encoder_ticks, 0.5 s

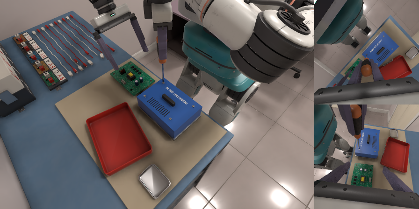R joints 86 71 -75 126 113 -76 -35, 352 -169 172, 0 50 -87, 100 0 -1, 128. L joints 106 4 -76 103 110 -100 -116, 299 -51 234, -1 -1 -100, 63 77 -1, 29. Torso joints 319. Base. Camera 615 302 614, -35 -45 -82, -74 67 -5
3031,2856,1197,3480,3336,1185,1647,128,3255,2090,1178,3218,3294,914,723,29,319,0,0,2048

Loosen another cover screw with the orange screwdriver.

3032,2856,1197,3480,3336,1184,1647,128,3259,2094,1156,3228,3293,938,796,0,319,0,0,2048
